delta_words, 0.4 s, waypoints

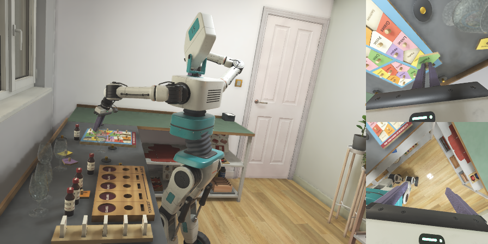R 99 191 2034, 0 100 0, 53 0 85, 128. L -507 512 1749, -32 94 12, -36 -1 -93, 11. Base. Camera 614, 3 22 98, 99 -13 0

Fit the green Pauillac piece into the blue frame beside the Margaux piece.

R down 1 tipaway 0 L right 24 down 36 away 57 tipaway 2 ccw 1 tipleft 5 close 11 B500500500
